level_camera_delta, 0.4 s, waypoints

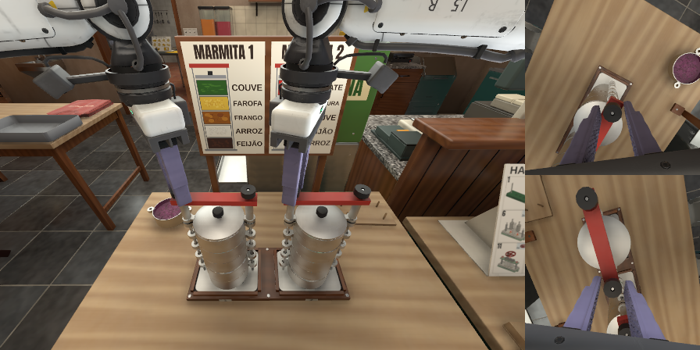R 56 244 276, 0 100 0, -40 0 -92, 37. L -153 246 276, 0 100 0, -60 0 80, 37. Base. Head 0 37. Camera 546, 0 61 80, 100 0 0

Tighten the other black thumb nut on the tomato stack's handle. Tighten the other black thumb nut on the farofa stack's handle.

R500500500500390500500 L500500500500390500500 B500500500
